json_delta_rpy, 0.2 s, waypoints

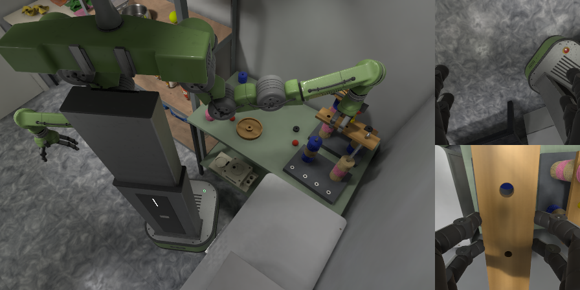R 136 -734 1108, 0 0 -100, 82 -58 0, 53, tips 18 -34 146, 18 35 146, -18 35 147, -18 -34 146. L 11 507 891, 0 0 -100, 51 -86 0, 126, tips 18 74 147, 18 -74 147, -18 -74 147, -18 74 147. Base. Camera -546 -357 1942, 53 9 -84, 12 -99 -3

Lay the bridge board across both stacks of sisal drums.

{"right": {"position": {"x": 0.2, "y": 0.2, "z": -34.9}, "grip": 0.30, "thumb": {"thumb_x": 0.0, "thumb_y": 21.6, "thumb_z": -6.2}, "index": {"index_x": 0.0, "index_y": -32.5, "index_z": -10.4}, "middle": {"middle_x": 0.0, "middle_y": -32.5, "middle_z": -10.4}, "ring": {"ring_x": 0.0, "ring_y": 31.5, "ring_z": -10.3}}, "left": {"position": {"x": -0.1, "y": 0.1, "z": -0.3}}}
